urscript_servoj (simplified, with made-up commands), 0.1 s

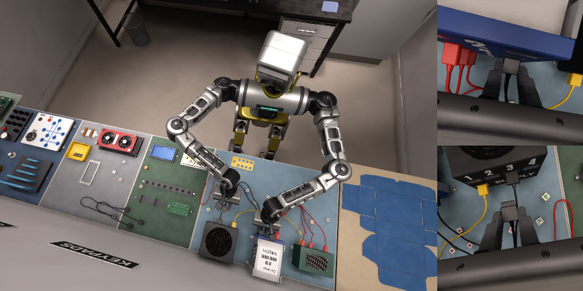R joints 103 31 -101 95 76 -74 69, 548 -112 992, 45 -2 -89, -3 -100 0, 23. L joints 88 17 -90 72 66 -74 56, 612 70 942, 44 0 -90, -3 -100 -1, 23. Torso joints 393. Base. Camera 597 -86 1935, -33 -12 -94, -21 98 -5
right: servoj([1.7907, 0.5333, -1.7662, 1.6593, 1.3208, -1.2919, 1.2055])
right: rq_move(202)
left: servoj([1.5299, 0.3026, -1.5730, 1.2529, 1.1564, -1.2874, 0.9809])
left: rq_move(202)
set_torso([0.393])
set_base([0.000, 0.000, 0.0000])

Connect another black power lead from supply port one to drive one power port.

right: servoj([1.7849, 0.5291, -1.7670, 1.6427, 1.3239, -1.2867, 1.1937])
right: rq_move(255)
left: servoj([1.5214, 0.2900, -1.5767, 1.2136, 1.1135, -1.2311, 0.9769])
left: rq_move(255)
